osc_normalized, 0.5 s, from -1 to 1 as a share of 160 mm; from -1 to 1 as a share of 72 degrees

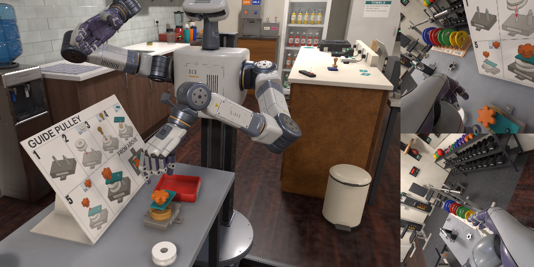R 537 -162 485, 76 62 -20, 52 -77 -38, 96, tips 15 -12 123, 21 106 124, 4 106 125, -13 107 122, -28 104 102. L 655 56 148, 0 0 -100, -86 51 0, 32, tips 15 -14 124, 15 -79 125, 6 -43 74, -10 -40 67, -21 -39 59. Camera 1271 385 553, -87 -31 -39, -33 94 0

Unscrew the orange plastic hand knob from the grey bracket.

[0.000, 0.000, 0.000, 0.000, 0.000, 0.000, -1.00, 0.000, 0.000, 0.000, 0.000, 0.000, 0.000, 0.000, 0.000, 0.000, 0.000, 0.000, 0.000, 0.000, 0.000, 0.000, 0.002, -0.007, -0.111, 0.001, -0.001, 0.005, 0.32, 0.000, 0.000, 0.000, 0.000, 0.000, 0.000, 0.000, 0.000, 0.000, 0.000, 0.000, 0.000, 0.000, 0.000, 0.000]
